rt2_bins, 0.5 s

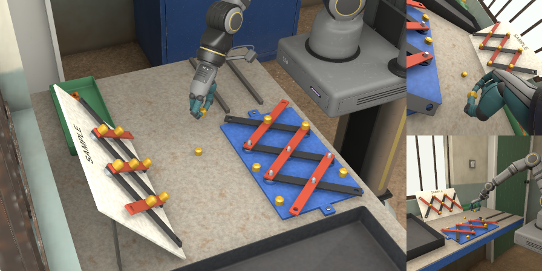R 518 162 49, 0 0 -100, 82 57 0, 6, tips 14 26 90, 15 50 92, 5 38 52. Base. Camera 907 1035 830, -31 -68 -66, -92 40 2

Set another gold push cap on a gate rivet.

0 93 188 126 129 128 126 255 128 125 129 127 131 130 128 128 128 128 128 128
